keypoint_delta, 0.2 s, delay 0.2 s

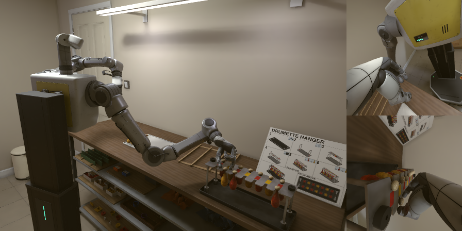R 259 518 968, -22 62 -75, 96 1 -28, 15, tips 15 28 134, 16 74 136, 7 46 80, -11 44 71. L -372 303 1456, 0 100 0, -27 0 96, 35, tips 14 -25 134, 25 -77 136, 7 -76 135, -11 -44 71. Base. Camera 691, 0 27 96, 100 -2 0

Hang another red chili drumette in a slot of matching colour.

R483475533516491484527489489t500499500i500499500m500500500r500500500 L500500500t500500500r500500499 B500500500
